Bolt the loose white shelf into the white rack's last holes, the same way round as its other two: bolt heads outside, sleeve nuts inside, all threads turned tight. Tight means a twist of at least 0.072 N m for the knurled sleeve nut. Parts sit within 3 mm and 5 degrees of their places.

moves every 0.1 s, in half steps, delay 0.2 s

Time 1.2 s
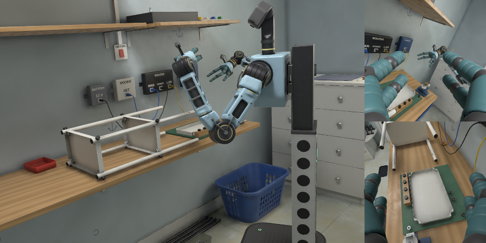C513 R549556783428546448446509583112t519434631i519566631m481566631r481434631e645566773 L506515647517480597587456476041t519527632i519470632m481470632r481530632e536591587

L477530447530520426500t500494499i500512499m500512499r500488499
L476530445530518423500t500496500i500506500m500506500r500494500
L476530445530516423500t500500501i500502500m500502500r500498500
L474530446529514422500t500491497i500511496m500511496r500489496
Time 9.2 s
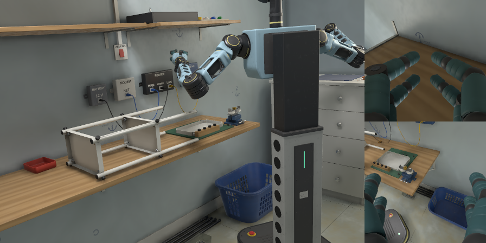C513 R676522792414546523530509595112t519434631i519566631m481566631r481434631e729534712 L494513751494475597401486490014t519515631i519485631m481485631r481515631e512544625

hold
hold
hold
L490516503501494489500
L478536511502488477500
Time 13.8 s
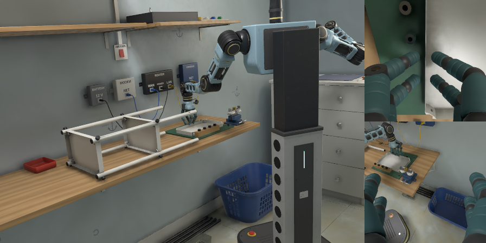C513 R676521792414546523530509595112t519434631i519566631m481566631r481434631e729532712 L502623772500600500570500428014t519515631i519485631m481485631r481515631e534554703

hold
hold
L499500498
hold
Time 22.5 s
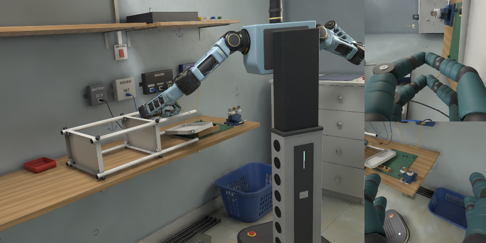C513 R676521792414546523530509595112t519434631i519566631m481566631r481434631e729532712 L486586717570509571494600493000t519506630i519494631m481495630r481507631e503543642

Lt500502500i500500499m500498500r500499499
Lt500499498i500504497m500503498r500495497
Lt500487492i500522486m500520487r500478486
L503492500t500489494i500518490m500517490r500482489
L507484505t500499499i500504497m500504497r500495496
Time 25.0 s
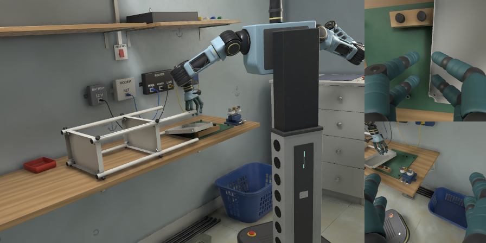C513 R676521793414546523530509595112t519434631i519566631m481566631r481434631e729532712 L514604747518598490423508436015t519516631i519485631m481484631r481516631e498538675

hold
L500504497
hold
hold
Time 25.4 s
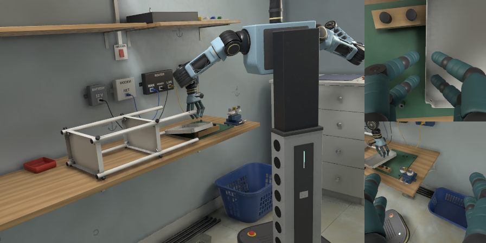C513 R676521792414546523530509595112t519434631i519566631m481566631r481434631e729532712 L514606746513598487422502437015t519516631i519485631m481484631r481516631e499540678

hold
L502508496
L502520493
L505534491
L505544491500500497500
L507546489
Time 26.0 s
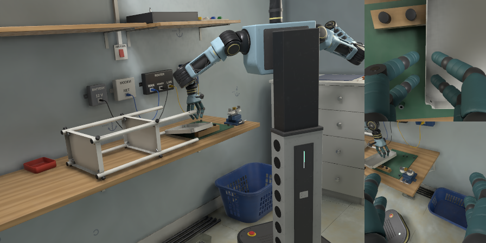C513 R676521792414546523530509595112t519434631i519566631m481566631r481434631e729532712 L514609746513598486422502437015t519516631i519485631m481484631r481516631e500541678

L505542491
L504534492
L503526495
L502516496
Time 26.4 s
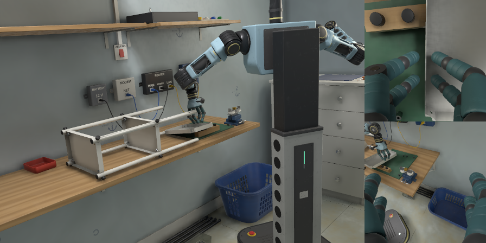C513 R676521792414546523530509595112t519434631i519566631m481566631r481434631e729532712 L515615745515598486422503437015t519516631i519485631m481484631r481516631e501543678

hold
hold
hold
hold
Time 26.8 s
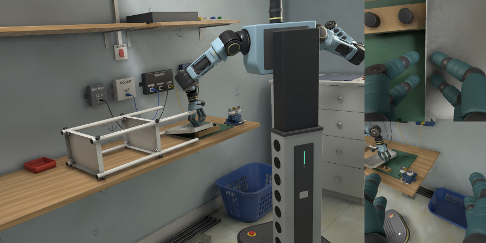C513 R676521792414546523530509595112t519434631i519566631m481566631r481434631e729532712 L515618744514598486422503437015t519516631i519485631m481484631r481516631e502543678

Lt500495500i500505500m500505500r500494500
hold
Lt500495500i500505500m500505500r500494500
Lt500495500i500505500m500505500r500494500
Lt500495500i500505500m500505500r500494500
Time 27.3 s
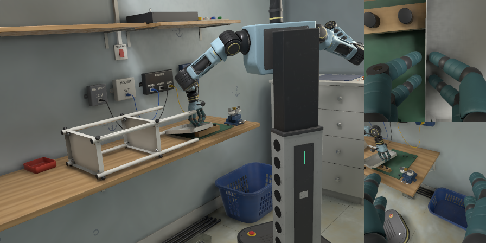C513 R676521792414546523530509595112t519434631i519566631m481566631r481434631e729532712 L515618744514598486422503437005t519510631i519489631m481489631r481510631e502543678

Lt500495500i500505500m500505500r500497500
Lt500501500i500505500m500505500r500500499
Lt500488493i500518490m500517490r500480489
Lt500476485i500533476m500532476r500464474
Lt500468477i500541462m500540463r500456460
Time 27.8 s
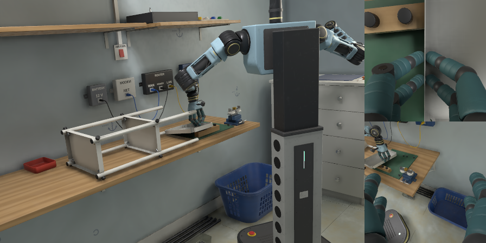C513 R676521792414546523530509595112t519434631i519566631m481566631r481434631e729532712 L515618744514598487422503437000t519509632i519493632m481493632r481509632e502543678

Lt500470478r500457461
Lt500471479
Lr500458462
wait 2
L500492500503500497500
L498484501506498495500
L501474504508498491500
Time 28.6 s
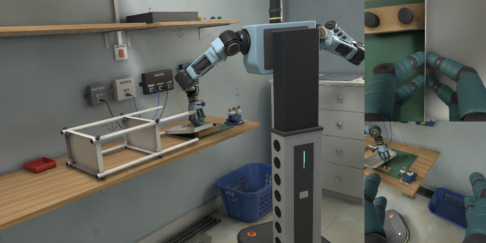C513 R676521792414546523530509595112t519434631i519566631m481566631r481434631e729532712 L515618744514598487422503437000t519506630i519495630m481495630r481506631e502543678

L499464506511496485500
L498454507515492480500
L492442509520490474500
L485432507526486468500
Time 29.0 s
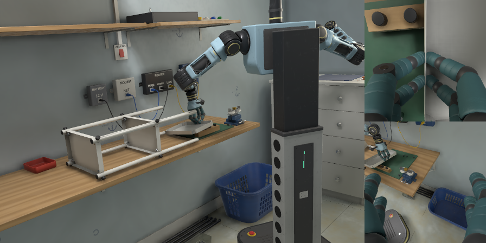C513 R676521792414546523530509595112t519434631i519566631m481566631r481434631e729532712 L515613746521598493424512436000t519506630i519495630m481495630r481506631e500542675

L478424505531484462500
L468418495539482455500
L459416487543480449500
L448418475551478445500e482458409
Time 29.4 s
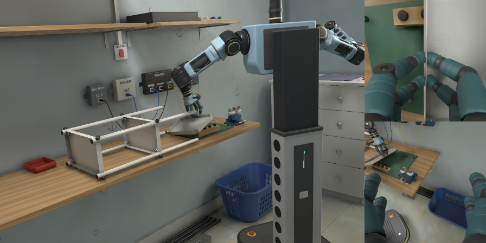C513 R676521792414546523530509595112t519434631i519566631m481566631r481434631e729532712 L513601747542590513436539434000t519506630i519495630m481495630r481506631e496537666

L444422466555478444500
L442428454558478445500
L443436446561480448500
L450440435564482452500m500538466e522504420
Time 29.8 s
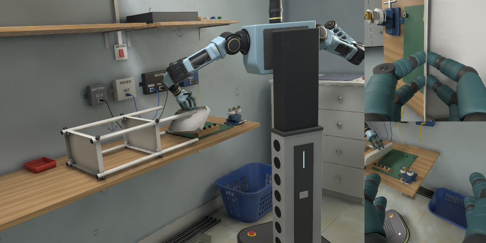C513 R676521792414546523530509595112t519434631i519566631m481566631r481434631e729532712 L505589742563566542460573444000t519507630i519495630m481495630r481506631e493530652

L456446427567486458500
L465452423563490466500
L473458423558492473500
L482466434547496482500
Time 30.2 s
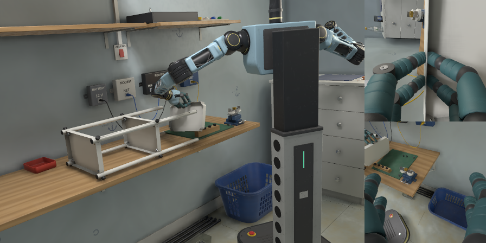C513 R676521792414546523530509595112t519434631i519566631m481566631r481434631e729532712 L498580733570533564482594471000t519507630i519495630m481495630r481506631e497532640

L491474448537498485500
L496482467524500491500
hold
hold
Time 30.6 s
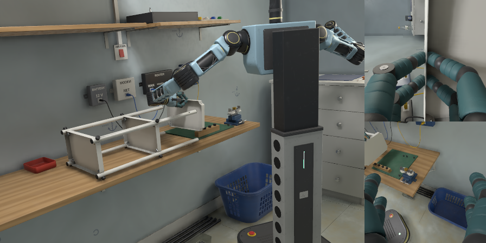C513 R676521792414546523530509595112t519434631i519566631m481566631r481434631e729532712 L496576725570515569490599489000t519507630i519495630m481495630r481506631e502537634

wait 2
L503498497
hold
L504498499
hold
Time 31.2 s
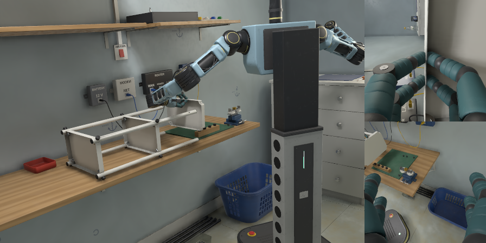C513 R676521792414546523530509595112t519434631i519566631m481566631r481434631e729532712 L496576725571513569491599490000t519507630i519495630m481495630r481506631e503538634

L504496499
hold
hold
hold
L496502493498500501500
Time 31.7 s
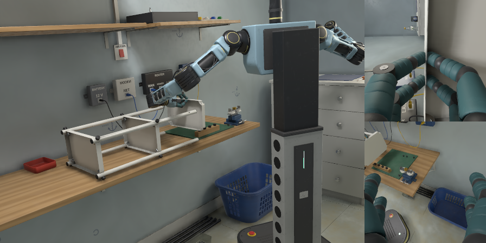C513 R676521792414546523530509595112t519434631i519566631m481566631r481434631e729532712 L496576725571513569491599490000t519507630i519495630m481495630r481506631e503538634

L493506488497500503500
L484512480495500504500
L480516475495500507500
L474522472494500508500
L476524473494500508500
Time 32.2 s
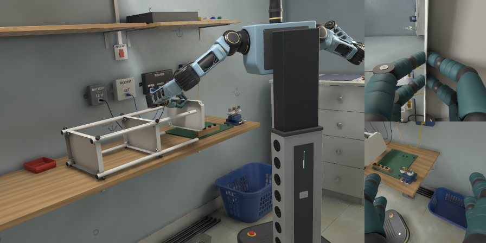C513 R676521792414546523530509595112t519434631i519566631m481566631r481434631e729532712 L495577724571515569489599489000t519507630i519495630m481495630r481506631e503537634

L481528477494500505500
L489528483
L494526489
L498522494
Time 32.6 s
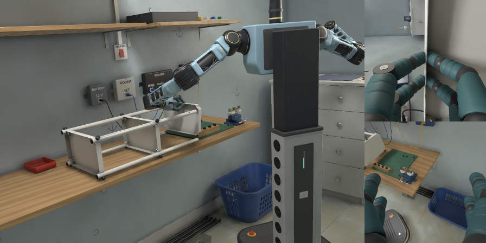C513 R676521792414546523530509595112t519434631i519566631m481566631r481434631e729532712 L491582720570520568486598485000t519507630i519495630m481495630r481506631e502537635

L499518496
L499512496
L500508497
hold
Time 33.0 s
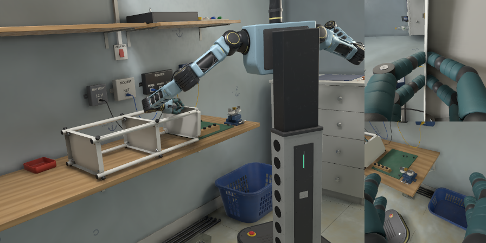C513 R676521792414546523530509595112t519434631i519566631m481566631r481434631e729532712 L490585719570521568486598485000t519507630i519495630m481495630r481506631e502538636

hold
hold
hold
hold
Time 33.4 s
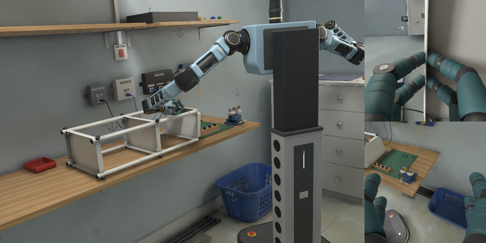C513 R676521792414546523530509595112t519434631i519566631m481566631r481434631e729532712 L490586719570521568486598485000t519507630i519495630m481495630r481506631e502539637

hold
L500496497
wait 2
L500500497
L497500497
L495502494503500497500
L494500492505500496500
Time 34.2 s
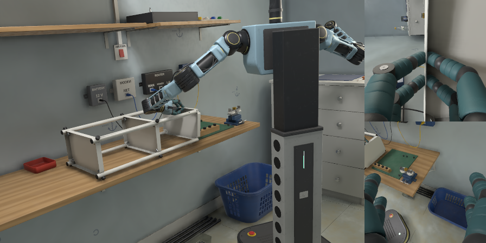C513 R676521792414546523530509595112t519434631i519566631m481566631r481434631e729532712 L490586719570521568486598485000t519507630i519495630m481495630r481506631e502539637

L492500491508500494500
L493500488508500494500
L490498488508500494500
L490498488
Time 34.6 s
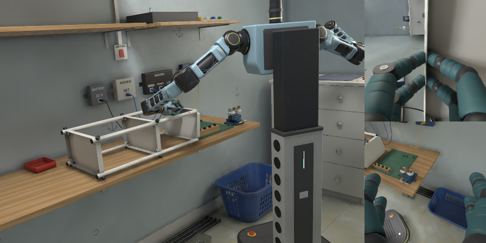C513 R676521792414546523530509595112t519434631i519566631m481566631r481434631e729532712 L489587718570518569488598487000t519507630i519495630m481495630r481506631e502540638

L491498489505500496500
hold
L498498494
L499498496502500499500t500471480m500538467r500457461
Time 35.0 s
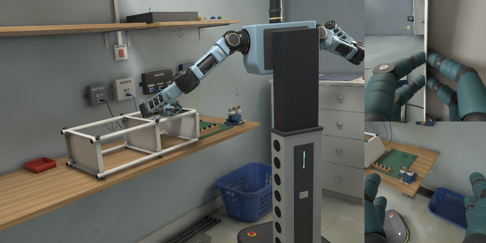C513 R676521792414546523530509595112t519434631i519566631m481566631r481434631e729532712 L487587716571513569491599490000t519507630i519495630m481495630r481506631e503541640

hold
hold
hold
L500496497498500501500t500473482i500537466m500536470r500459464
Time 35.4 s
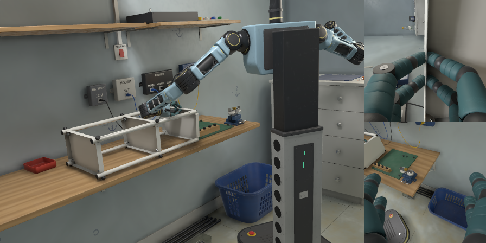C513 R676521792414546523530509595112t519434631i519566631m481566631r481434631e729532712 L487587716571513569491599491000t519507630i519495630m481495630r481506631e503542640

L499496496497500505500t500478487i500532475m500530478r500465473
L494494492492500509500t500483491i500525482m500523485r500471481
L491494489489500512500t500485493i500522486m500519489r500475485
L489494486487500513500t500487494i500519488m500516491r500477487
L486494483487500513500t500489495i500517491m500514493r500479489
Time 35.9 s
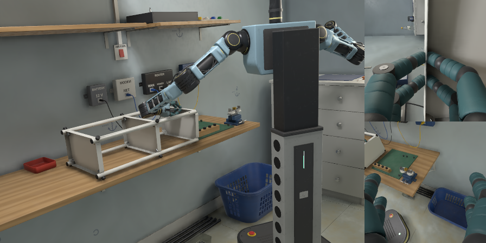C513 R676521792414546523530509595112t519434631i519566631m481566631r481434631e729532712 L486586716570517569488598488000t519507630i519495630m481495630r481507631e502540639

L485494481489500512500t500490496i500515492m500512494r500481490
L484494480490500510500i500514493m500511495r500482491
L484494480494500508500t500490496i500513493m500510495r500483491
L484496480495500507500t500491496i500512494
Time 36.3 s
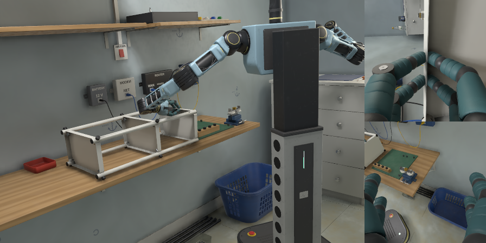C513 R676521792414546523530509595112t519434631i519566631m481566631r481434631e729532712 L484586713569526568482597481000t519508631i519495630m481494630r481508632e500536636

L485496481m500509496
L487496485i500511494r500484491
Lm500508496
hold
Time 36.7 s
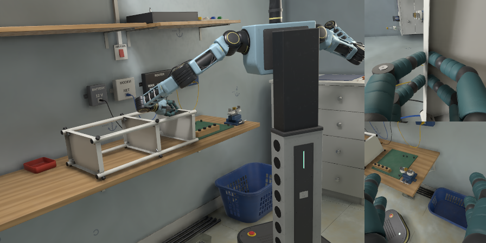C513 R676521792414546523530509595112t519434631i519566631m481566631r481434631e729532712 L481586711568529567479596479000t519508631i519495630m481494630r481508632e500534636

Lr500484492
Li500510495m500508497
hold
hold
L498496494
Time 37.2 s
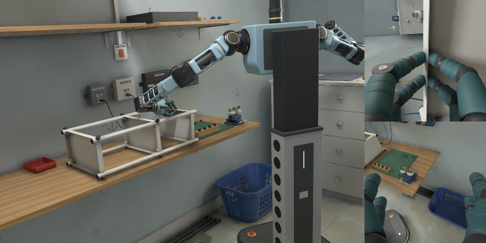C513 R676521792414546523530509595112t519434631i519566631m481566631r481434631e729532712 L481586710568529567479596479000t519508631i519494630m481494630r481508631e500534636

L496496493
L494496489
L494496489
hold
hold
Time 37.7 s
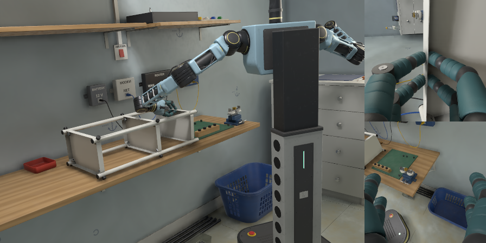C513 R676521792414546523530509595112t519434631i519566631m481566631r481434631e729532712 L480586709568529567479596479000t519508631i519494630m481494630r481508631e499534636

hold
hold
L502498499t500493497i500507496m500506497r500488494
Lt500498499i500503499m500502499r500496498
Lt500501500i500499500m500499500r500501500
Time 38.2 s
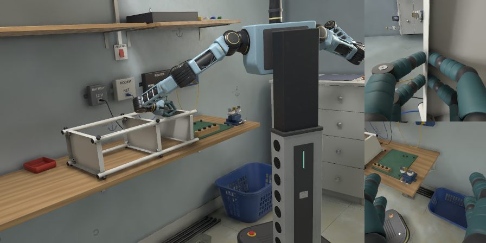C513 R676521792414546523530509595112t519434631i519566631m481566631r481434631e729532712 L479586709568529567479596479000t519508631i519494630m481494630r481508631e499534637

Lt500503500i500497500m500497500r500503500
Lt500505500i500495500m500495500r500505500
Lt500508499i500490500m500490500r500508499
Li500492501m500492501
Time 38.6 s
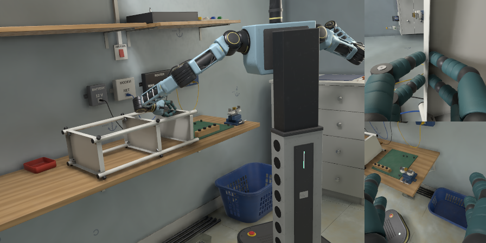C513 R676521792414546523530509595112t519434631i519566631m481566631r481434631e729532712 L479586709568529567479596479004t519512631i519492630m481492630r481511632e499534637

Lt500503500i500494501r500504500
Lr500501500
hold
Lm500499500
hold
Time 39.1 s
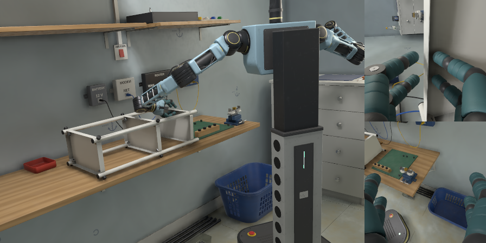C513 R676521792414546523530509595112t519434631i519566631m481566631r481434631e729532712 L479586709568530567479596479017t519517631i519484631m481483631r481517631e499534637

hold
R488514507504500502500t500512500i500488500m500488500r500512500 L494494489t500510500i500489500m500489500r500510500
R471532518507498502500 L486488483
R447556536513496503500t500511500i500489500m500489500r500511500 L478474474i500491500m500491500
R427572547517496502500t500510499i500490499m500490499r500510499 L472458469
R418580554522496498500t500511500i500490500m500490500r500510500 L473434470
R418580554522496495500t500511500i500489500m500489500r500511500 L478414477
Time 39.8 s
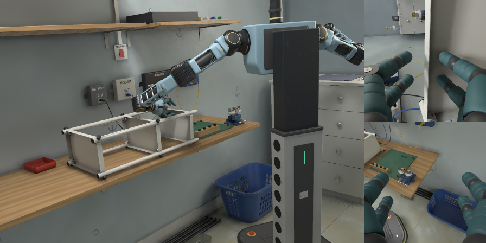C513 R670528797413544523528505596088t519448631i519553632m481553632r481447632e728532714 L477583706568530567479595479037t519527631i519473631m481473631r481527631e499532636

R423574551522496489500t500512500i500489500m500489500r500511500 L494406487500506500500
R427566547523496487500t500511500i500489500m500489500r500511500 L513412500502514499500
R430560544522496482500t500512500i500489500m500489500r500511500 L545436523504530499500
R430556544522496479500t500510500i500489500m500489500r500511500 L575464544507546499500
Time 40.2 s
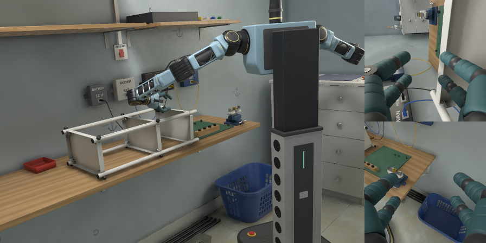C513 R658539804414544526526495596064t519461631i519542631m481542631r481458631e727532720 L474572703569530566478595479038t519527631i519473631m481473631r481527631e498525632

R426558548521496475500t500505500i500490500m500490500r500510500 L593482560508556504500
R423558551521496472500t500503500i500495500m500495500r500505500 L602492564508560506500e472484557
R427554547520496474500t500504499i500495499m500495499r500505499 L603492563509558514500
R438544538517496476500t500511497i500485496m500485496r500515496 L603494560510554518500
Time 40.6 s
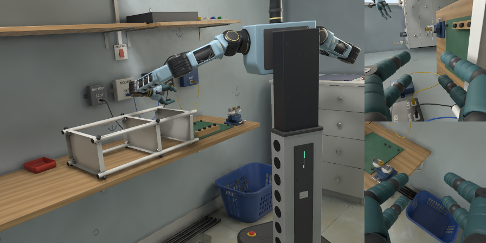C513 R646549813419552529521480596041t519471631i519529632m481529632r481471632e722533728 L487566711584529547473596489038t519527631i519473631m481473631r481527631e494522638

R458528524513498484500t500501500i500498500m500498500r500502500 L602494558509550524500
Rt500497501 L602496558508548529500
L606498560508548535500
L610500562507548541500
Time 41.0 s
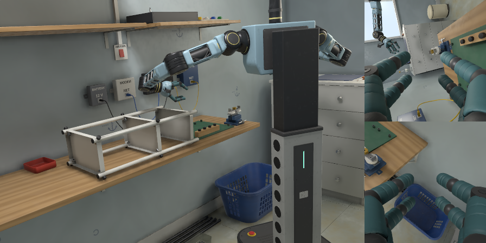C513 R638555818425558531517471594032t519475631i519524631m481524631r481476631e716535735 L502565720590536523462593502038t519527631i519473631m481473631r481527631e491521645

Ri500502500m500502500r500498500 L616500560508552545500
L618500559509552549500
L606500547511546545500
L586500536510536538500
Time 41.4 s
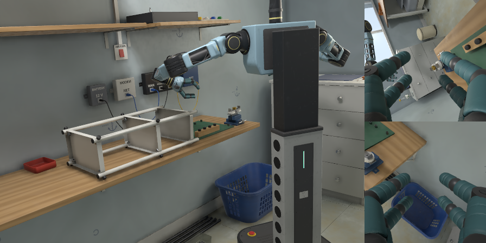C513 R638556818425558532517471594037t519473631i519527631m481527631r481473631e716535735 L517566727585552504448584516038t519527631i519473631m481473631r481527631e491527653

L555500520507522525500
hold
L511498501502504506500
hold
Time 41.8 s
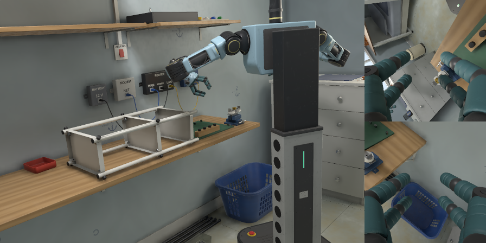C513 R638556819425558532517471594038t519473631i519527631m481527631r481473631e716535735 L530567732573568491437572530038t519527631i519473631m481473631r481527631e492531660

hold
R500498497
hold
B499503501
B496510504
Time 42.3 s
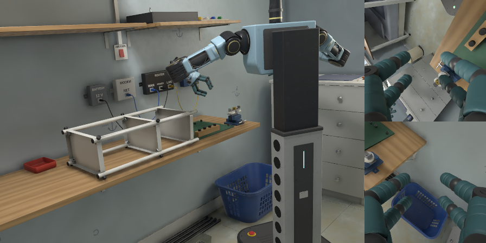C513 R638556818425558532517471594038t519473631i519527631m481527631r481473631e716535735 L531567733572569491436570532038t519527631i519473631m481473631r481527631e492531661

B493517508
B490525511
B488531513
B485538516
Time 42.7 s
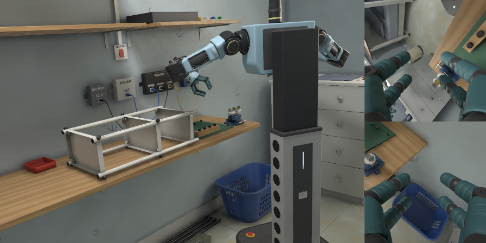C513 R632556816424558531516471594038t519473631i519527631m481527631r481473631e710535732 L527567729572569492436570530038t519527631i519473631m481473631r481527631e487531654

B482544519
B479550522
B478555523
B476559525
